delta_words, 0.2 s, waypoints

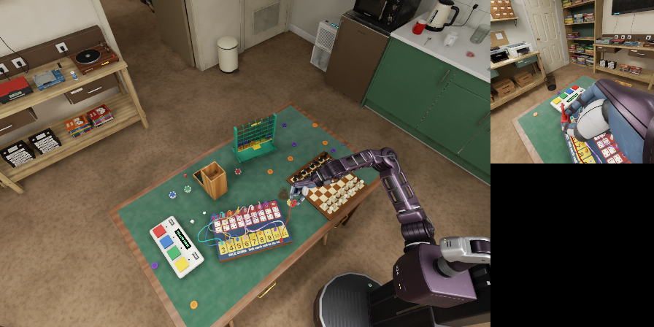R 198 992 527, -31 68 -66, -90 0 43, 1, tips 11 28 104, 16 47 105, 6 38 53, -8 36 47, -18 35 42. Base. Camera 1472, 0 81 59, 100 0 0

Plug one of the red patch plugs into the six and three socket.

R up 20 near 5 close 1t503513496i501486494m500499501r500499501l501499501 B500500500
